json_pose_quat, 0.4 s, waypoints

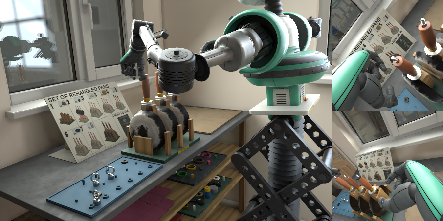R 389 -182 383, 1 88 -47, 100 -2 0, 21, tips 14 22 125, 15 72 126, 6 43 74, -10 40 66, -22 39 59. L 471 249 317, -1 0 -100, -92 38 1, 22, tips 17 -21 107, 17 -72 108, 6 -43 74, -10 -40 66, -22 -39 59. Base. Camera -275 1145 490, 55 -80 -25, -83 -56 -6
{"right": {"position": [0.389, -0.182, 0.383], "rotation": [0.359, -0.611, -0.603, -0.366], "gripper": 0.021, "thumb": [0.014, 0.022, 0.125], "index": [0.015, 0.072, 0.126], "middle": [0.006, 0.043, 0.074], "ring": [-0.010, 0.040, 0.066], "little": [-0.022, 0.039, 0.059]}, "left": {"position": [0.471, 0.249, 0.317], "rotation": [0.006, 0.555, -0.832, -0.002], "gripper": 0.022, "thumb": [0.017, -0.021, 0.107], "index": [0.017, -0.072, 0.108], "middle": [0.006, -0.043, 0.074], "ring": [-0.010, -0.040, 0.066], "little": [-0.022, -0.039, 0.059]}, "base": [0.000, 0.000, 0.000]}

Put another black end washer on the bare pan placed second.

{"right": {"position": [0.389, -0.183, 0.383], "little": [-0.021, 0.040, 0.059]}, "left": {"position": [0.472, 0.313, 0.162], "rotation": [0.000, 0.499, -0.867, -0.002], "gripper": 0.023, "thumb": [0.016, -0.021, 0.107], "ring": [-0.010, -0.041, 0.065], "little": [-0.021, -0.039, 0.059]}}
